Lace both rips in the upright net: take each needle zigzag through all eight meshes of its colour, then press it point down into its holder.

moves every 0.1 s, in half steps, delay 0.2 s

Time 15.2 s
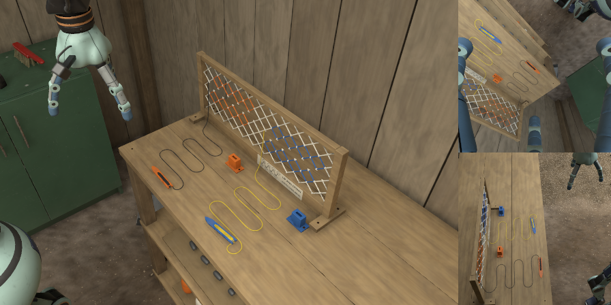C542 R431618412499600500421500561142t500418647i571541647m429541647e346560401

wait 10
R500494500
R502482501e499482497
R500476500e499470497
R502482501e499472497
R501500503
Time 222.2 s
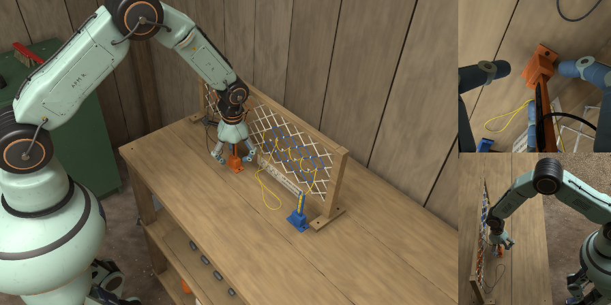C542 R497722481500600500580500560060t500462640i533519640m467519639e447593456

R498522499
R500526500
R498530499
R498532499
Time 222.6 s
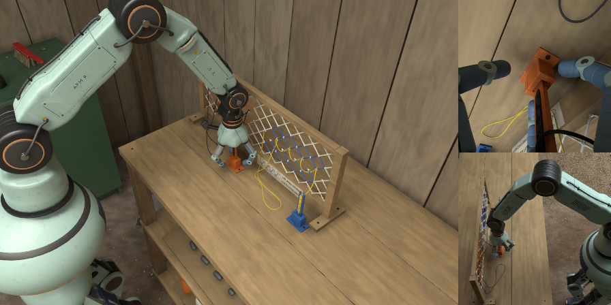C542 R497726481501600501580499560060t500462640i533519640m467519639e448595457

hold
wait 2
R497512498t500502498i496497494m504497494
R497490498t500505494
R500468500i496498494m504497494
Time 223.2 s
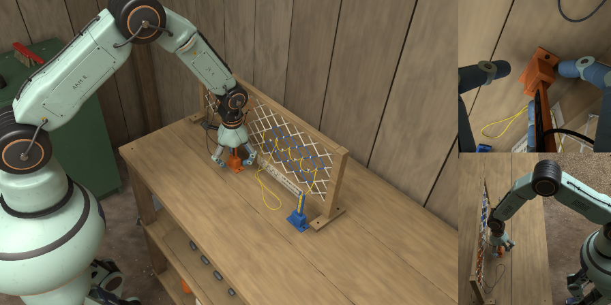C542 R497726481502600501580498560060t500462640i533519640m467519639e448595457

R500454500i498499497
R498458499t500501499m501500499
R498472499t500501499
R502486501t500501502i496498498m504498498
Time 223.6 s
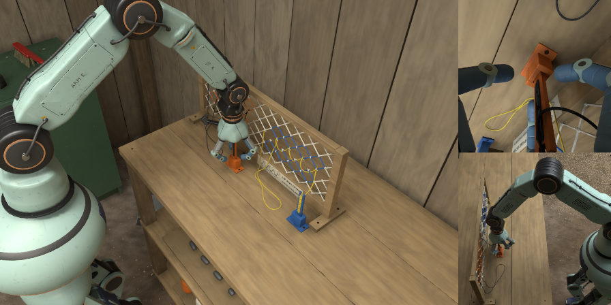C542 R497720481500600501580499560049t500467634i528516633m472516633e445591455

Rt500499502i499500500m500500499
Rt500501500m501500500
Rt500501498i502501501m498501501
Rt500510499i496498502m504498502
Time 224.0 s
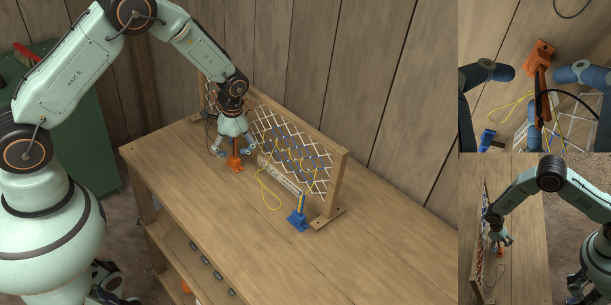C542 R497716481500600501580499560046t500467635i526515632m474515632e444589455

Rt500509499i496498502m504498502
hold
Ri496498502m504498502
Ri496498502m504498502
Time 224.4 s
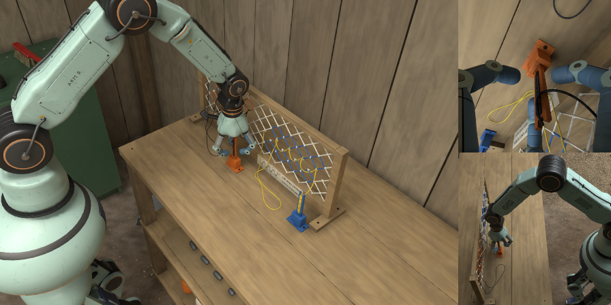C542 R497716481500600500580500560038t500475634i524514634m476514634e444589455

Ri496497502m504498502
Ri496497501m504498501
Ri496497501m504497501
Ri496498501m504497501
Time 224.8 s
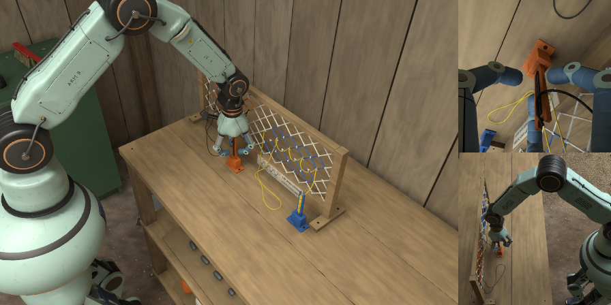C542 R497716481500600500580500560031t500477633i520512636m480512636e444589455

Ri496498501m504497501
Rt500500501i496498501m504498501
Ri496498501m504498501
Ri496498501m504498501
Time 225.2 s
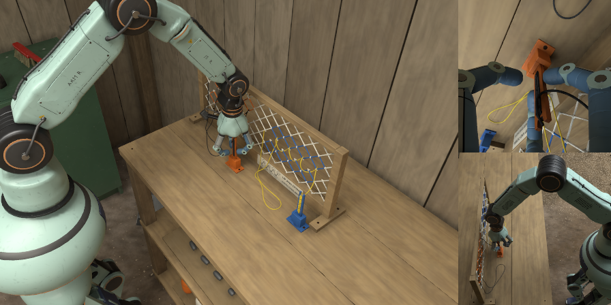C542 R497716481500600500580500560025t500477633i517510638m484509637e444589455

R498500499i498499501m502499501
R498498499i497499501m502499501
R500496500
R500494500i497500500
Ri497500500m503499500
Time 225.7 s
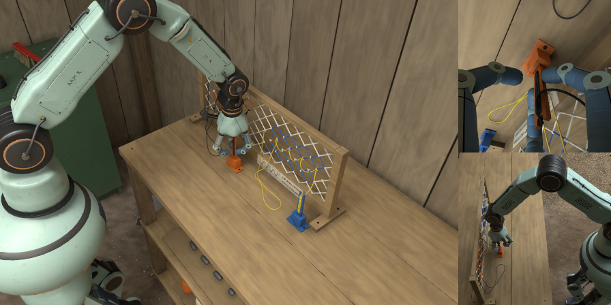C542 R497716481500600501580500560023t500477634i516509640m485508640e443589455

Ri497500500m503500500
R500498500
hold
hold
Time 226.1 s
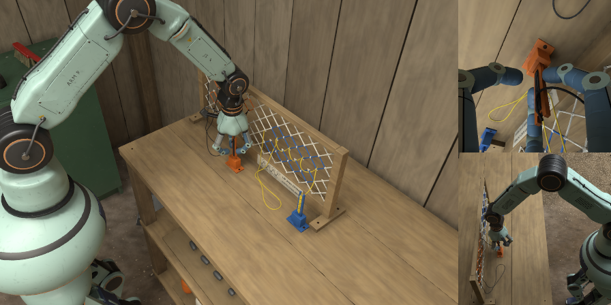C542 R497715481500600500580500560023t500477634i516510642m485509641e443588454

R500492500t500499502i498500499m502500499
R498482499t500500501i499500500m501500500
R499466497t500499501i501501500m499501500
R498450496t500498503i503502499m497502499
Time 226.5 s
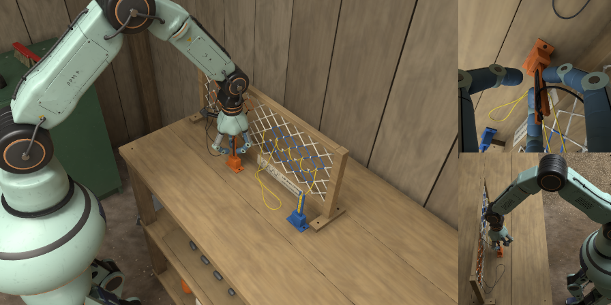C542 R497714481500600500580500560024t500477635i516510642m485509642e443588454

R492438494t500496507i505503499m495503499
R487434491t500482511i519510492m482510494
R474436481t500480508i519510498m480511499
R459440471t500483504i513507499m485508500
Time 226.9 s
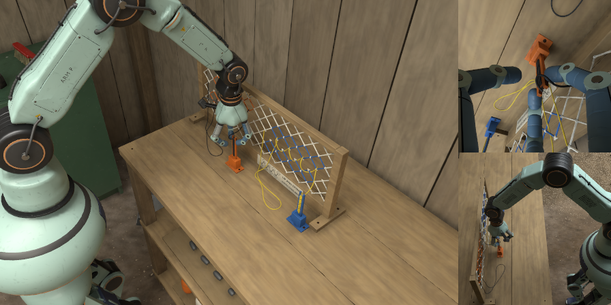C542 R496706480500600501580499560028t500475637i518511642m484510641e438582452

R451440465t500494501i504502502m494503502
R449444464t500502498
R459456471t500506495i498499500m501499500
R473470480t500507493m501499499
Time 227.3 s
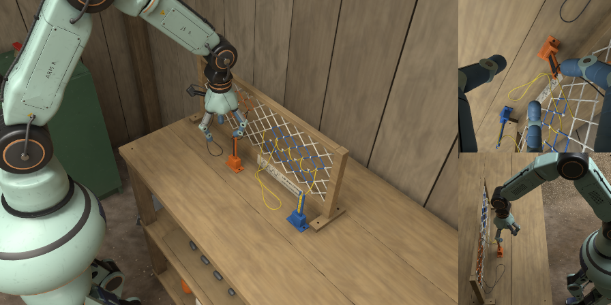C542 R488690474501600501580499560068t500455647i535520640m465520640e427572446

R488486489t500504495
hold
hold
hold
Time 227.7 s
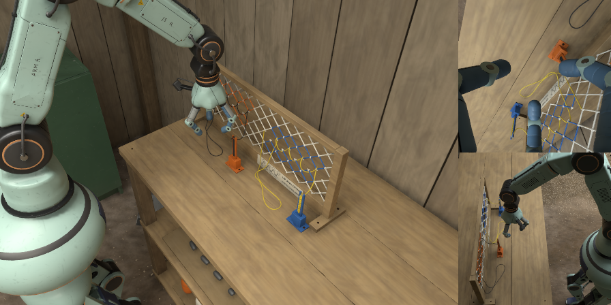C542 R481683469501600501580499560061t500462640i534519640m467519640e419566441

hold
hold
hold
hold
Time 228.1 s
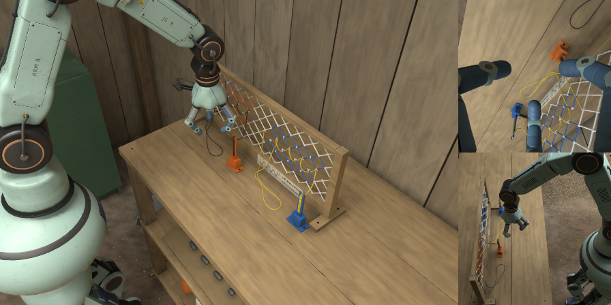C542 R482683469500600500580500560060t500462640i534519640m467519639e419566441

hold
hold
hold
hold
